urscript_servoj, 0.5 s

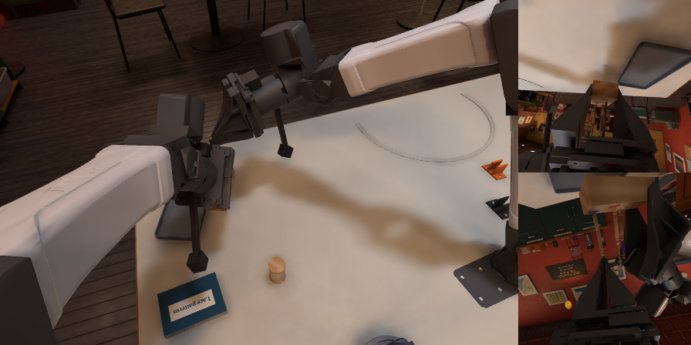R joints 35 24 97 -10 39 -16, 418 110 161, 2 97 -23, -100 3 2, 3. L joints 27 -11 128 26 87 -2, 346 147 81, 50 -31 -81, 51 86 -2, 39. Camera -18 169 544, 64 -20 -74, -36 -93 -6
servoj([0.6193, 0.4208, 1.6975, -0.1758, 0.6736, -0.2716]) # right
rq_move(243) # right
servoj([0.4697, -0.1865, 2.2383, 0.4593, 1.5178, -0.0357]) # left
rq_move(121) # left

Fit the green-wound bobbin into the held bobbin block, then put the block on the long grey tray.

servoj([0.6193, 0.4303, 1.7216, -0.2092, 0.6745, -0.2716]) # right
rq_move(255) # right
rq_move(155) # left
